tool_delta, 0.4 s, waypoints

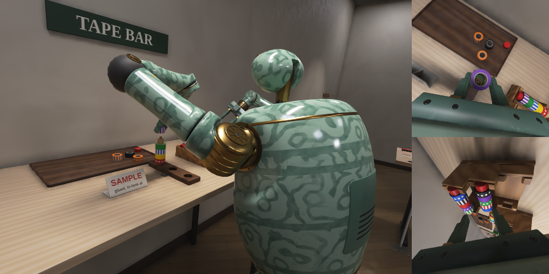R 122 189 1251, -70 68 -20, 66 53 -53, 52. L -168 181 878, -48 86 18, 36 0 93, 41. Base. Camera 345, 2 22 97, 100 -8 0

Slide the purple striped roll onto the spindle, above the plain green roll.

R500500500500500500500 L494499500500499500496 B500500500
